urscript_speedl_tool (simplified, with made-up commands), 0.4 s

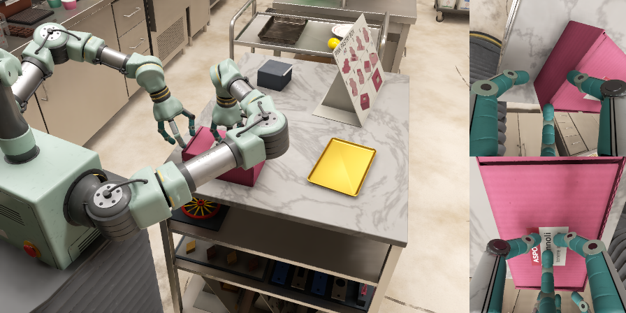R -20 773 1039, 2 100 5, -76 4 -64, 21, tips 0 -19 146, 16 9 146, -16 9 146. L -167 780 1067, 34 93 -11, 73 -19 66, 60, tips 0 39 146, 33 -19 146, -34 -18 145. Base. Camera 867, 0 62 78, 100 0 0

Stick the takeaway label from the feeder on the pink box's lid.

right: speedl(in_tool([-0.058, 0.031, -0.001, 0.00, 0.00, 0.00]), a=5)
right: rq_move(212)
right: set_thumb([0.000, 0.000, 0.000])
right: set_index([0.002, 0.002, 0.001])
right: set_middle([0.000, 0.000, 0.000])
left: speedl(in_tool([0.002, 0.000, 0.002, -0.01, -0.01, -0.01]), a=5)
left: rq_move(179)
left: set_thumb([0.000, -0.011, -0.004])
left: set_index([-0.017, 0.009, -0.005])
left: set_middle([0.014, 0.009, -0.003])
set_base([0.000, 0.000, 0.000])
